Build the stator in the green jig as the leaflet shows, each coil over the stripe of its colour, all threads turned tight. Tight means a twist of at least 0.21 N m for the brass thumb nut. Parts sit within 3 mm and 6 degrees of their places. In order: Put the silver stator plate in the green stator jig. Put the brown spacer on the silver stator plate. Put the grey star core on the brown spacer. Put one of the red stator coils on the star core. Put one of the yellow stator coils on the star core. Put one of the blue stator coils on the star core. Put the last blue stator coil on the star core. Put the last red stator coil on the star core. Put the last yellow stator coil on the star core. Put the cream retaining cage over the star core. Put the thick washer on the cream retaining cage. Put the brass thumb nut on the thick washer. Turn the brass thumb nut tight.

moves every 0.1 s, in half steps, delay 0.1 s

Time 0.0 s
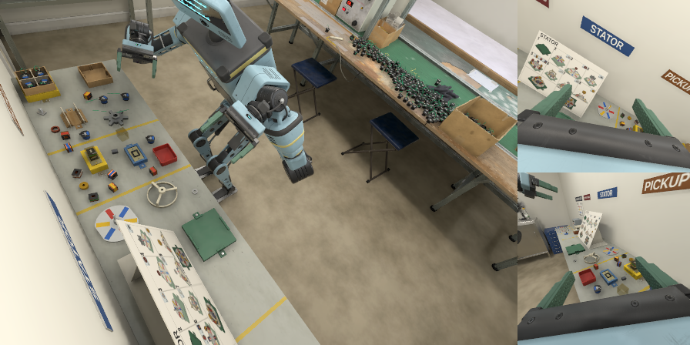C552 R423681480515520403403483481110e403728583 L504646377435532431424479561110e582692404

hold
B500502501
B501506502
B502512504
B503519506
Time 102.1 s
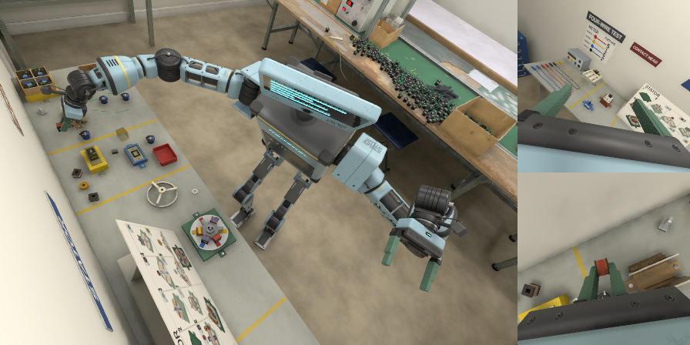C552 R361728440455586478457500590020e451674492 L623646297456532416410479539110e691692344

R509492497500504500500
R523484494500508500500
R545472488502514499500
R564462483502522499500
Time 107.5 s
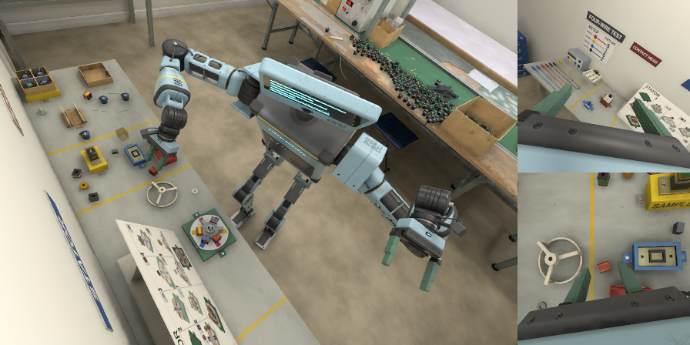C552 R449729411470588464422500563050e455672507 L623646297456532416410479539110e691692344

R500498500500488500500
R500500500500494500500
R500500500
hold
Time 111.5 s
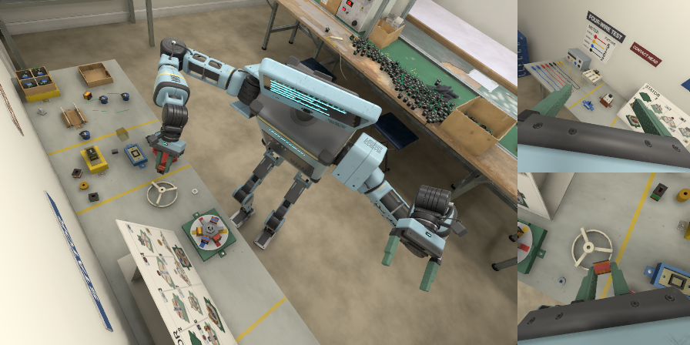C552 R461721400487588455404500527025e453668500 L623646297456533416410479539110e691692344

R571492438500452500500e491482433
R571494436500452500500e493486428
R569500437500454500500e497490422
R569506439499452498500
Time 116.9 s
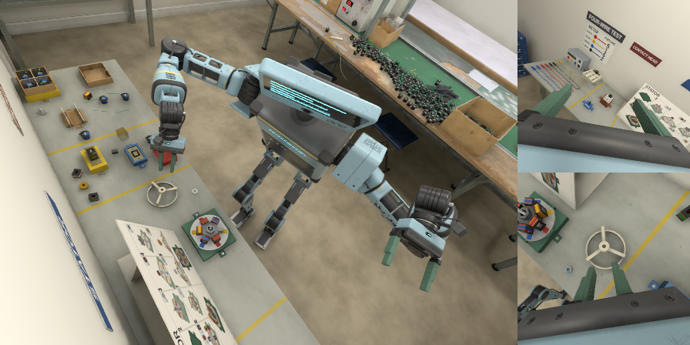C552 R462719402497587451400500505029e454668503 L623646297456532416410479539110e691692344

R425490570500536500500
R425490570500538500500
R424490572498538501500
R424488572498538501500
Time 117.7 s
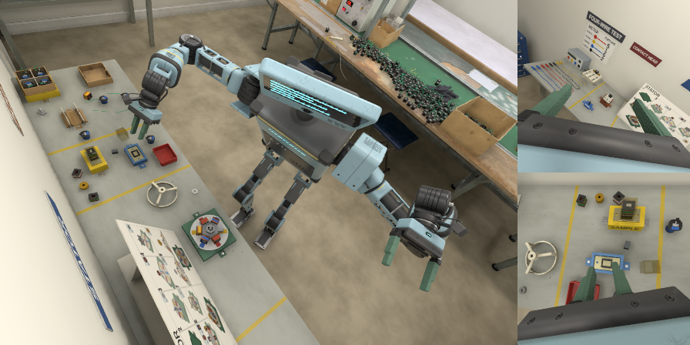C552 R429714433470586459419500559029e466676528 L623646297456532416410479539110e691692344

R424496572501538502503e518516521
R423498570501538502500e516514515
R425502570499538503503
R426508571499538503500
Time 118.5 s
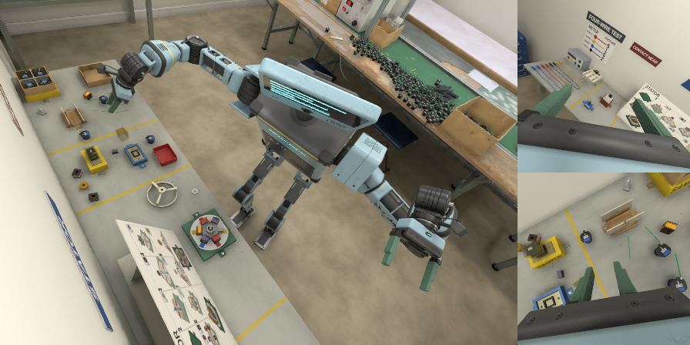C552 R396716466451585482465500594039e471679535 L623646297456532416410479539110e691692344

R426520571499538503503
R427524569501536502500
R429526568501536502504
R429526568501536502500
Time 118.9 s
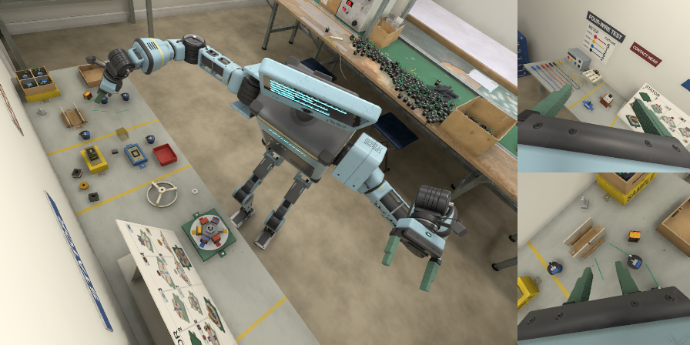C552 R379721482447585496493500600045e469677532 L623646297456532416410479539110e691692344

R435526562501534502503
R442524553501528502500
R454520544501522502500
R467516531501518502500
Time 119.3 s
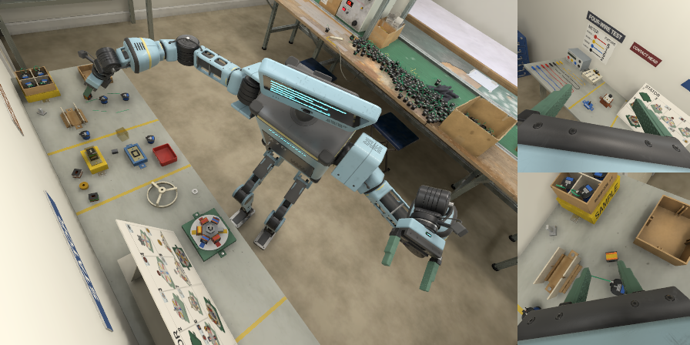C552 R366726495447584509516500599049e464676526 L623646297456532416410479539110e691692344

R477510519501512502500
R487506511
R496502506500502500500
R498500501
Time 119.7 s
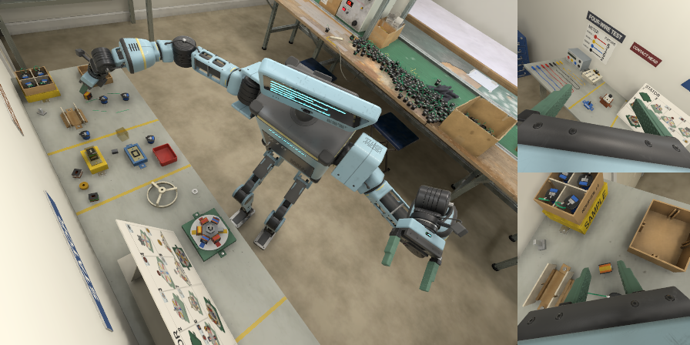C552 R362728499447584513524500597049e462676522 L623646297456532416410479539110e691692344

hold
hold
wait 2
R500510500500500500493
R500520500500502500486
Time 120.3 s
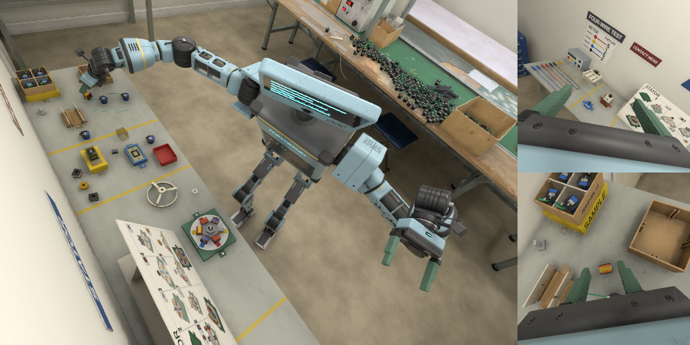C552 R362728499447584513524500597049e462676521 L623646297456532416410479539110e691692344

R500532500
R501540497
R502540499
R500534500
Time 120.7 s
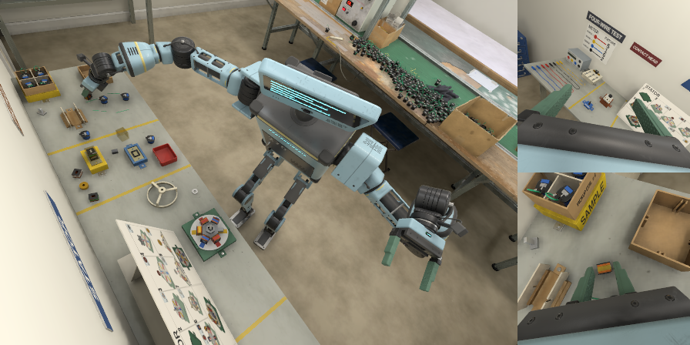C552 R362735499447584514525500597035e461676520 L623646297456532416410479539110e691692344

R500520500
R499510498
hold
hold
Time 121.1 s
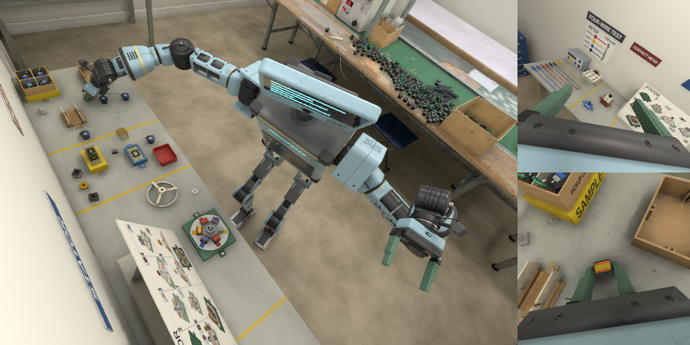C552 R362740499447584514525500597035e460677519 L623646297456532416410479539110e691692344

R501500502500500500465
hold
hold
hold
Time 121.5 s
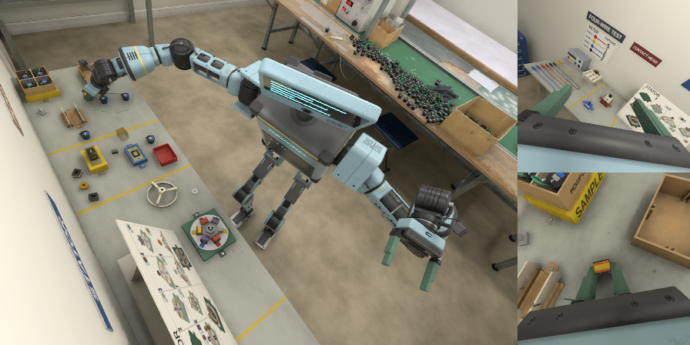C552 R362740499447584514525500597025e460677519 L623646297456532416410479539110e691692344

R500498500
R500488500
R500476500
R500460500
R500452500
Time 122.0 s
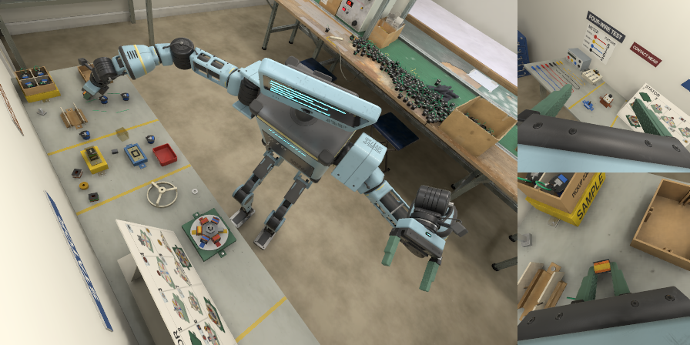C552 R362737499447584514525500597025e461677520 L623646297456532416410479539110e691692344

R500458500
R500472500
R500484500
R500494500
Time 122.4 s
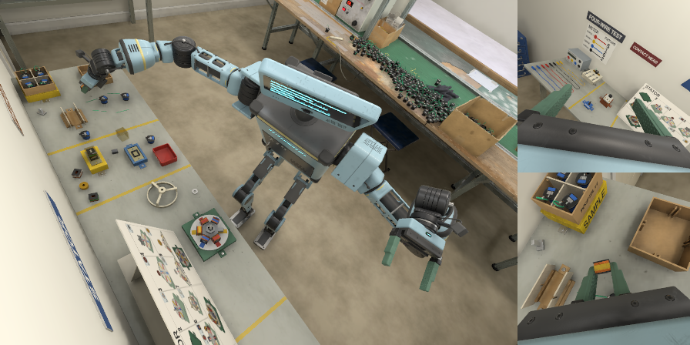C552 R362729499447584514525500597025e461676521 L623646297456532416410479539110e691692344

hold
hold
R504490494
R514482484500498500500
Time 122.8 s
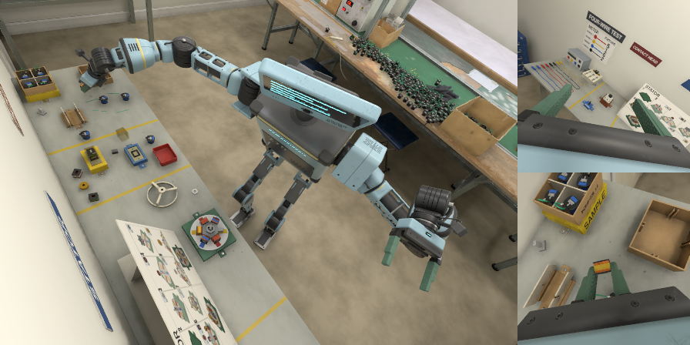C552 R362728499447584514525500597025e461676521 L623646297456532416410479539110e691692344

R530478466499496498500
R545476448499496498500
R557476433499496498500
R566480423499494496500
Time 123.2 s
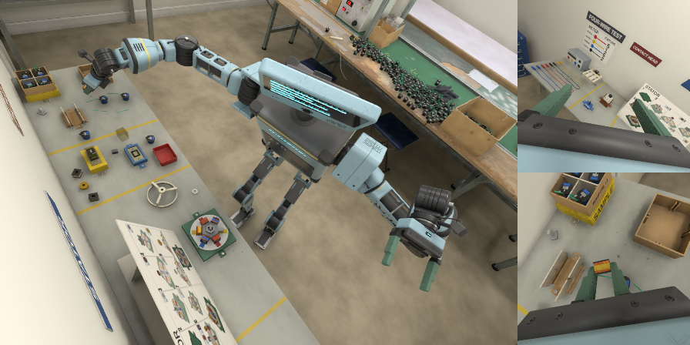C552 R369723490447584512522500597025e463675524 L623646297456532416410479539110e691692344

R570482422500494494500
R568484422501494496500
R570484422499494496500
R570486424499494496500
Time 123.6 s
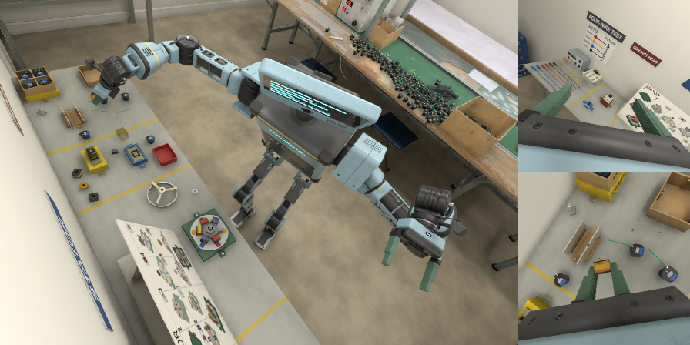C552 R384719473449585510518500598025e464675525 L623646297456532416410479539110e691692344

R572488423499494496500
R572488423501494496500
R574488427501494496500
R575488426499492496500e485488469 Le500498500
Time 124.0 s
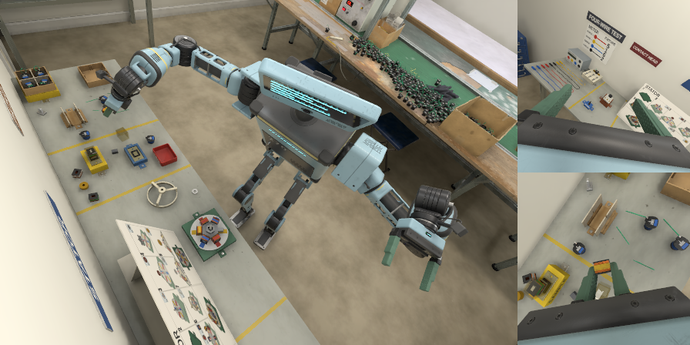C552 R400716456451587507513500599025e461674521 L623646297456532416410479539110e691692344

R576490428499492496500e483486466
R576488428501494496500e481486458
R576490428501494496500e480486452
R576490428499492496500e481486447
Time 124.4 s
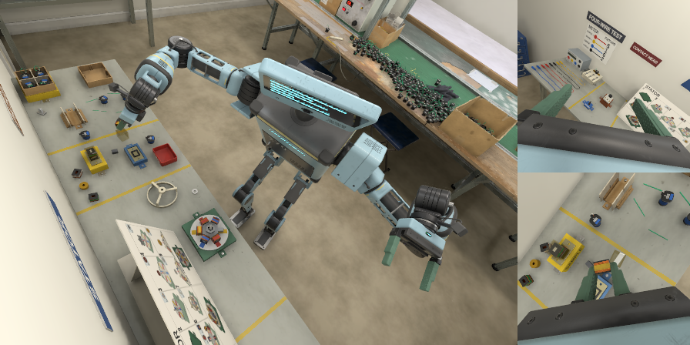C552 R417713439453588504508500600025e458672514 L623646297456532416410479539110e691692344

R577490430499492496500e482486445
R579490431501494496500e481484437
R577490432501494497500e484482431
R577492432499494498500e487482428
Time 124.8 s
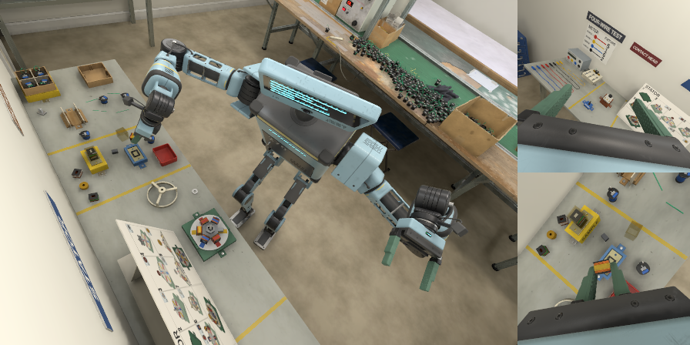C552 R434711424455589501503500600025e453668501 L623646297456532416410479539110e691692344

R579494431499492496500e491482422
R580494433501492496500
R580496433501494497500
R580498433500494500500
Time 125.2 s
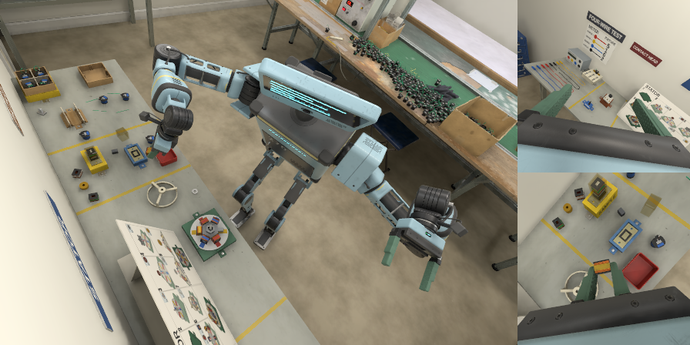C552 R451709408456590499497500600025e451665484 L623646297456533416410479539110e691692344

R581502435500494500500
R583504434500494500500e515484407
R581506437498494501500e528464407
R583510436498494501500e531470410
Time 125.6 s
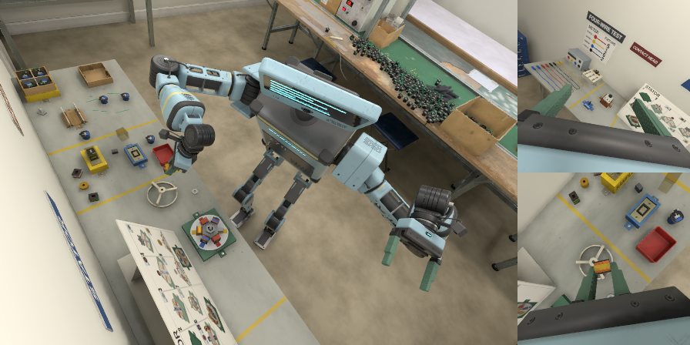C552 R469710393456590497493500600025e453662463 L623646297456532416410479539110e691692344

R582512439499496503500e537482408
R584516438499496503500e549472406
R583520440499496503500e553480411
R583518442499496504500e557496411
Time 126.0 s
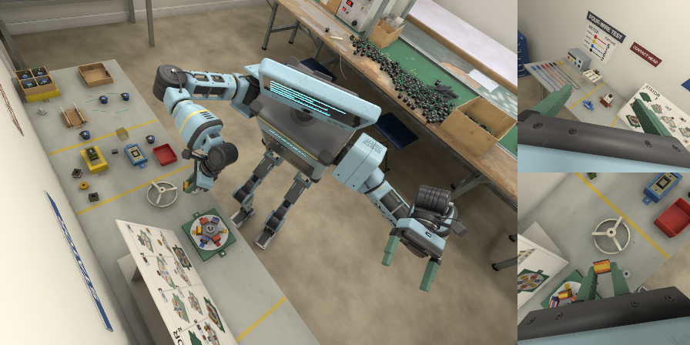C552 R487713379454589495490500599025e461656442 L623646297456533416410479539110e691692344

R584522444499496504500
R584526444498496505500
R584528444498496505500
R583530447498496507500
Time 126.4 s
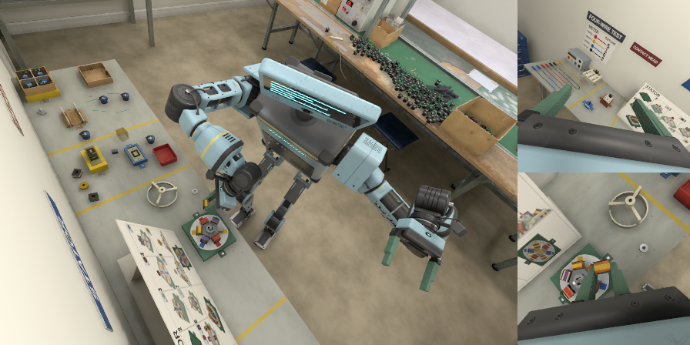C552 R506718366451587494487500599025e475657423 L623646297456533416410479539110e691692344

R573528455498498507500
R560524461498498505500
R547520470499498503500
R533514480499498503500
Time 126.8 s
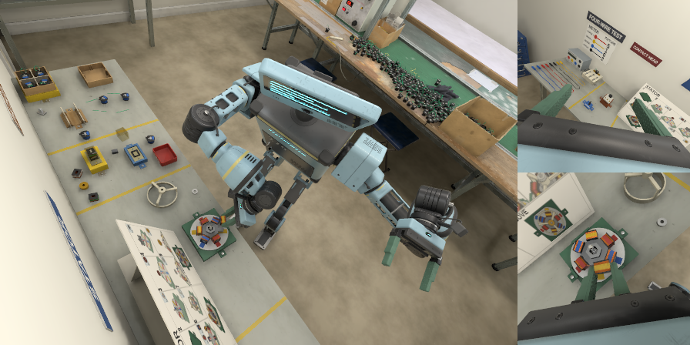C552 R521724357447585492486500599025e490661409 L623646297456533416410479539110e691692344

R521508488
R511506494
hold
hold
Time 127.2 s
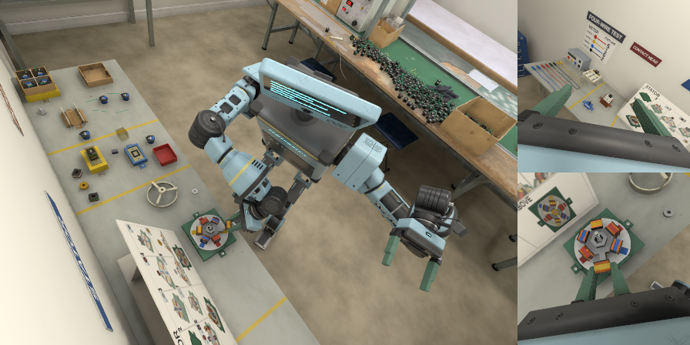C552 R525726354447584492485500599025e496663406 L623646297456532416410479539110e691692344

hold
hold
R500498500501500502500
hold
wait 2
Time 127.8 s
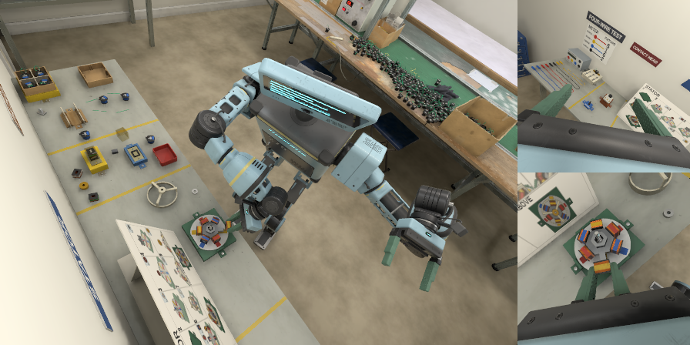C552 R525726354446584492485500599025e496663406 L623646297456532416410479539110e691692344

R502512499
R503524501
R503532501e505512496
R502534499e507510495
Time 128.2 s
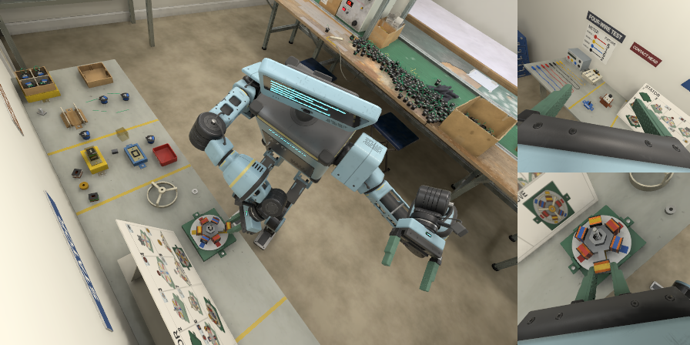C552 R525730354446584492485500599025e497665405 L623646297456532416410479539110e691692344

R500524500e503512497
R498514501e501510497
R494504500
R489500498
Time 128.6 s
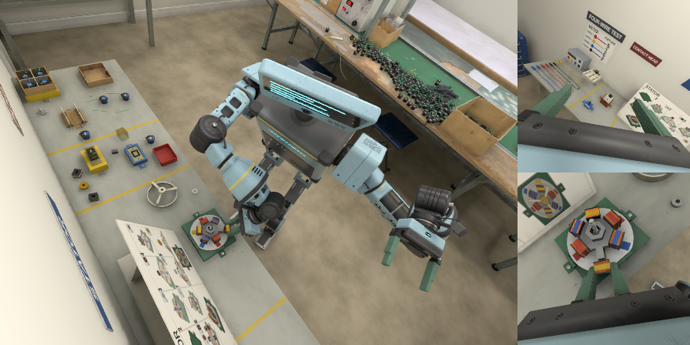C552 R525734354446584492485500599025e497667405 L623646297456533416410479539110e691692344

R482498498
R478500497
R478500497500496500500
R483500500500494500500
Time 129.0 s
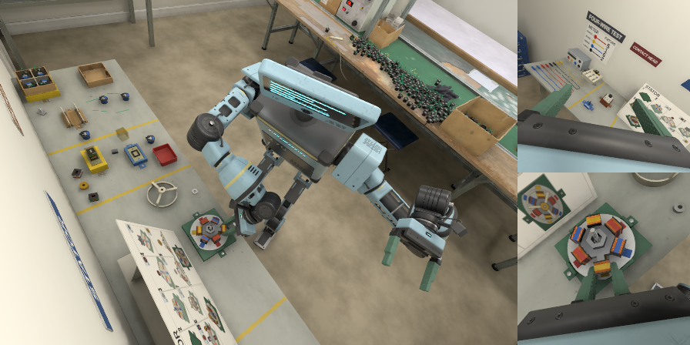C552 R521734354446584492485500599025e495667406 L623646297456532416410479539110e691692344

R489498500500494500500
R494498500
hold
hold
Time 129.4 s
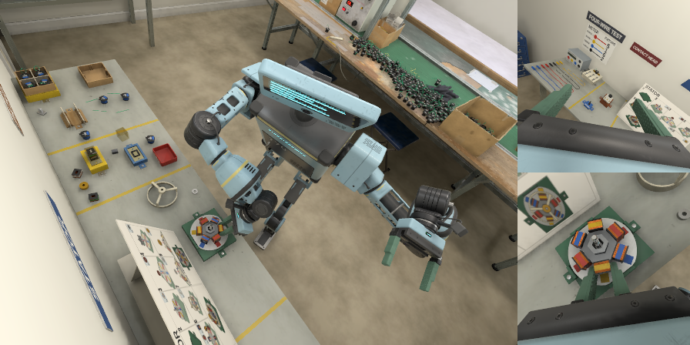C552 R519734354447584490481500598025e492666407 L623646297456532416410479539110e691692344

hold
R498500501500500500510
R498500501500500500504
R500494500
R500484500
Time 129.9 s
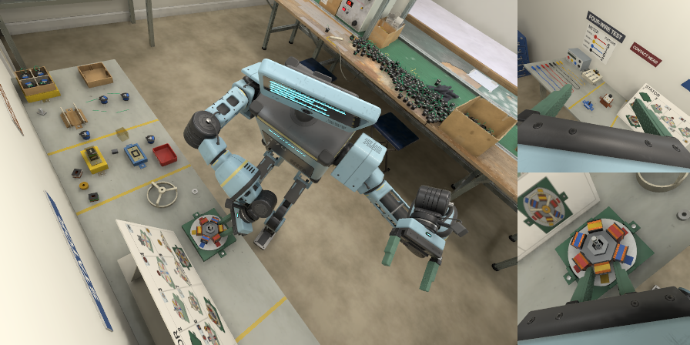C552 R519734354447584490481500598034e492666407 L623646297456532416410479539110e691692344

R499466504
R495444510500496500500
R486442531500488500500
R469462562500480500500
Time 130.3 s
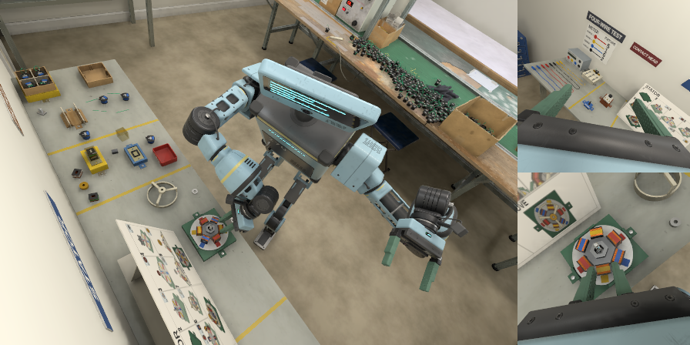C552 R518727355447584489480500598029e491662409 L623646297456532416410479539110e691692344

R449482578501474497500
R433492575501470497500e410478588
R422498562501470497500e416484596
R413498546504472499500e422492602
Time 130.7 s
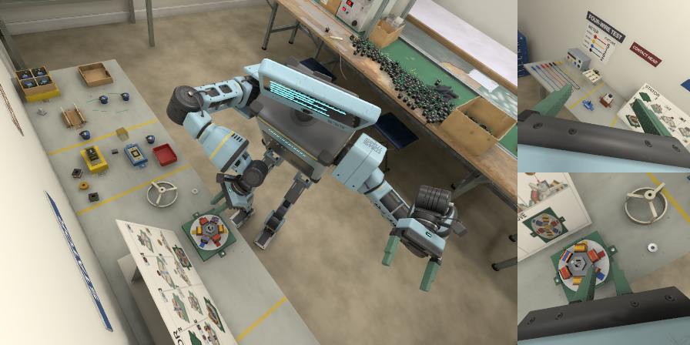C552 R508721370451585479462501592029e474656424 L623646297456532416410479539110e691692344

R406498534504474499500
R402498529502474499500
R401502527501472497508
R403502524501472497500e460512614
